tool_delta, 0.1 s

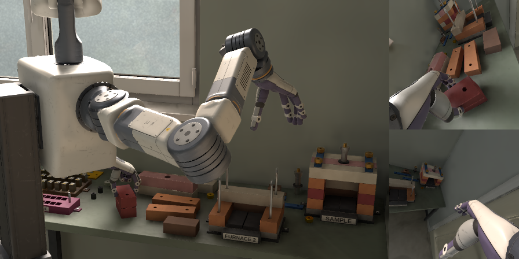R 194 405 1356, 0 100 0, 85 0 53, 96, tips 15 -12 123, 21 106 124, 4 106 125, -13 107 122, -28 104 102. L -241 825 1889, 0 100 0, -95 0 -32, 48, tips 15 -15 124, 24 -78 125, 6 -78 125, -10 -40 62, -21 -39 56. Base. Camera 896, 0 30 95, 100 0 0

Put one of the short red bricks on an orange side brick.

R500500500t500500500 L507491477500500502485t504459486i498522495m499522493r500500497l500500498 B500500500
